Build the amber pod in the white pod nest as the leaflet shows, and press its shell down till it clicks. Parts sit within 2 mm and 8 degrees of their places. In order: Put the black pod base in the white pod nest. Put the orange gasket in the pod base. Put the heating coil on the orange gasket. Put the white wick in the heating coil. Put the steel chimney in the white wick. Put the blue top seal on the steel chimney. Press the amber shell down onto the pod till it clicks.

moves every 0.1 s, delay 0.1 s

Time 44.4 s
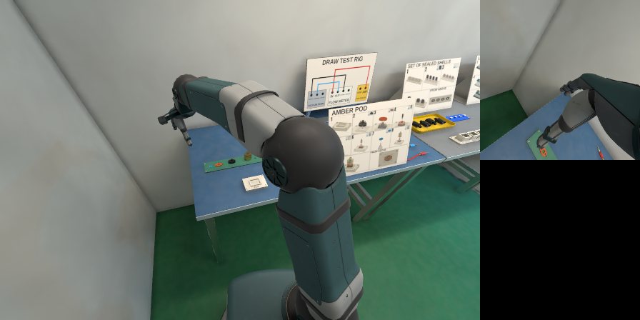C545 R448603385499600500441500581096t515488623i521606624m504606625e521540293 E499546

hold
Rm500498500
Ri498500500m500481499
Ri496500500m500456485
Ri495500500m501445462
Rm502460457
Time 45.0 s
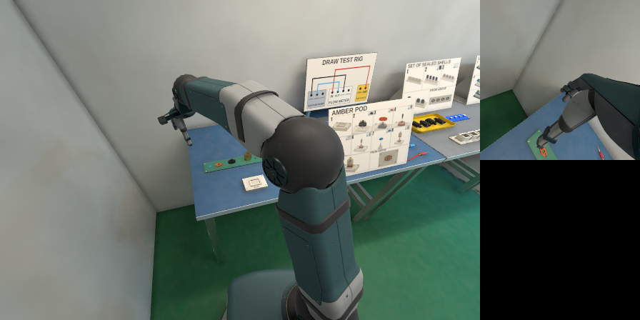C545 R448603385499600500441500581085t515488623i518605624m504571617e521540293 E499546

Ri498500500m502483469
Rm501496487
Rm500499494
Rt500501500i500499500m500500496
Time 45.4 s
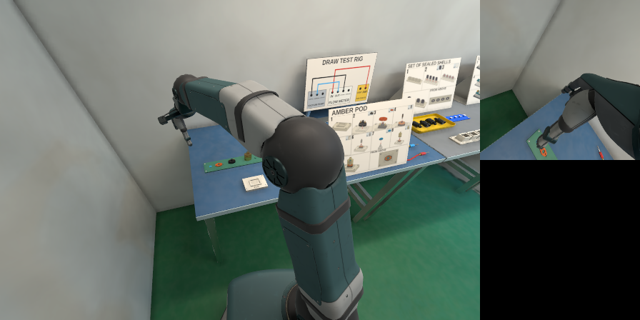C545 R448603385499600500441500581072t515488623i516605624m506544578e521540293 E499546

R498500495500499500500t500512501i500489501
R495501487500498500500t500514501i500488501
R490503475500496500500t500513499i499485495
R485504463500493500500t500511493i500486488
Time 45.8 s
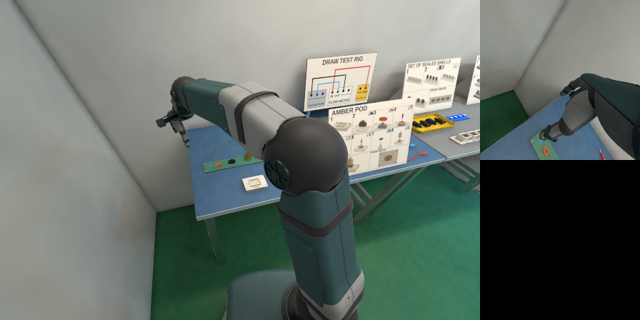C545 R447604381499600500439500579054t515500624i516593625m506544575e521539292 E499546

R482504455500492500500t501513485i501487484
R481504451500491500500t500510485i501490488
R482505449500490500500t501511489i501491494
R483506449500490500500t501511495i501491498
